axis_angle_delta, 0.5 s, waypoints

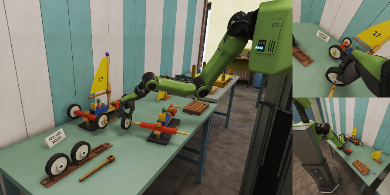R 521 -377 103, 5 -1 -100, 74 -67 4, 7, tips 16 36 124, 23 58 126, 6 57 125, -10 43 55. Base. Camera 733 500 493, -32 -90 -31, -94 33 3

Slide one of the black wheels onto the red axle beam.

position: -0.7 0.7 0.1; rotation: -0.33 0.41 0.85 2.9; gripper: 0.0; thumb: 0.3 1.9 -0.7; index: -0.1 -1.1 -0.4; middle: 0.0 -1.1 -0.5; ring: 0.0 -0.1 0.1
base: 0.0 0.0 0.0
